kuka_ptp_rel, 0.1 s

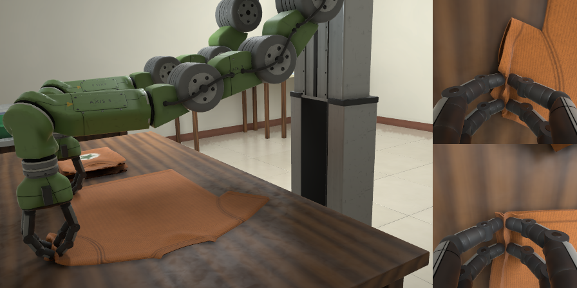R joints -8 32 40 17 146 108 -36, 642 -114 796, 0 0 -100, -99 -17 0, 1, tips 18 -9 145, 18 8 144, -18 9 145, -18 -8 145. L joints 3 42 21 28 36 -111 43, 667 231 797, 0 0 -100, -98 -18 0, 0, tips 18 9 145, 18 -7 144, -18 -7 144, -18 8 144. Torso joints 665. Base. Camera 592 994 1156, -32 -92 -24, -94 34 -5

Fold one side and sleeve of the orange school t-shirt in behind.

R: PTP_REL {A1 -0.01, A2 -0.21, A3 0.43, A4 0.01, A5 -0.17, A6 0.34, A7 -0.16}
R: GRIP(0.0)
L: PTP_REL {A1 -0.04, A2 -0.70, A3 1.21, A4 0.26, A5 0.58, A6 -1.11, A7 0.62}
